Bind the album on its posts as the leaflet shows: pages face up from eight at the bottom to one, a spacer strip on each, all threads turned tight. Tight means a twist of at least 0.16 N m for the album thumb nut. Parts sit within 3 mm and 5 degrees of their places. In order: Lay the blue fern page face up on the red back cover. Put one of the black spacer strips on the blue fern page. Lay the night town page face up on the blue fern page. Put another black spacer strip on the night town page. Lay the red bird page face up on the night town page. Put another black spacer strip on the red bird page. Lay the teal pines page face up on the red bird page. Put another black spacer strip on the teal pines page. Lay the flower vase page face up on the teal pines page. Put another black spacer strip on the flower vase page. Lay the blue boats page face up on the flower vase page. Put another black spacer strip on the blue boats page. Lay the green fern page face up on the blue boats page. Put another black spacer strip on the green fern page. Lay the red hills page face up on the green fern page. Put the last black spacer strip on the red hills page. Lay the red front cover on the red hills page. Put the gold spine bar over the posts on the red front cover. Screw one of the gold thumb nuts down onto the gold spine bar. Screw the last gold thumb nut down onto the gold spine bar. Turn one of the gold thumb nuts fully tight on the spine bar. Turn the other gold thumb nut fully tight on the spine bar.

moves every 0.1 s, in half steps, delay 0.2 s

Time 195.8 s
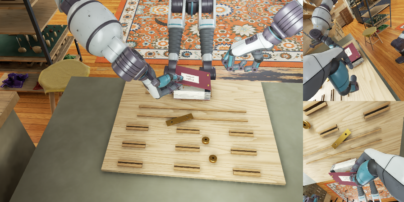C544 R515668449581522554472596503000t522548653i529566655m506567654e411583501 L571661452500600500599500489013t524466633i526418635m509446593e686572504

R503502501499500504500
R503506501501500508500
R503504501
hold
hold
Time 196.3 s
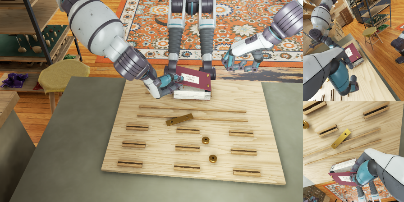C544 R515669449581525554469595503000t522548653i529566655m506567654e412582501 L571661452500600500599500489013t524466633i526418635m509446593e686572504

R501500502494498502500t503516494i500488495m500496498 L479508489502514499500
R501498502486496503500t501506498i500496498m500499499 L456518473504528501500
R500500500482496504500t500499500i500501500m500501500 L436526459504538501500
R501502502482496504500e495480508 L425530453504544501500e402528406
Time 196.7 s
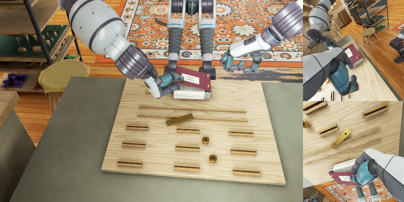C544 R515669450580527554468595500000t522548653i530566655m506568654e412582501 L569662450500600501598500482013t524466633i526418635m509446593e684573502

R501500502482496504500t500499500 L418532451504548501500e382530404
R503498503482496504500t500499500i500501500m500501500e496478506 L417532452505550502500e377536413
R502500506483496506500t500497500i500503500m500503500 L417534452507550502500e370540422
R503496501481496507500t500493500i500509500m500507500 L418532449504548501500e359542428
